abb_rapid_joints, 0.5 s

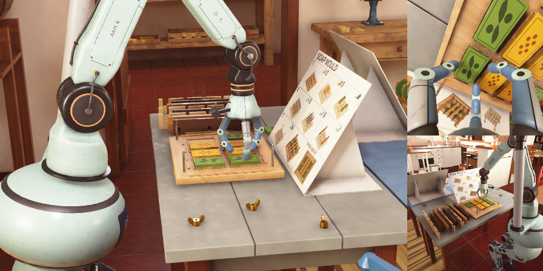R joints -13 9 124 -6 37 -73, 353 79 57, 0 -2 -100, -2 100 -2, 56, tips 0 -42 147, 29 18 145, -26 18 145. Torso joints 159. Base. Camera 108 -1503 622, 9 95 -31, 99 -10 -3
MoveAbsJ [-13.0,9.1,123.5,-6.3,36.9,-73.2], vmax, fine, tool0;
g_MoveTo 56.2;
Set_thumb [0.0,-42.4,147.1];
Set_index [29.1,18.3,144.7];
Set_middle [-26.2,17.6,145.2];
Set_torso [159.0];
Set_base [0.0,0.0,0.0];

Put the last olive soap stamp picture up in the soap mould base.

MoveAbsJ [-19.0,7.3,114.1,-5.8,49.1,-43.2], vmax, fine, tool0;
g_MoveTo 78.0;
Set_thumb [0.0,-47.5,147.1];
Set_index [40.3,23.5,146.8];
Set_middle [-39.9,23.7,146.3];
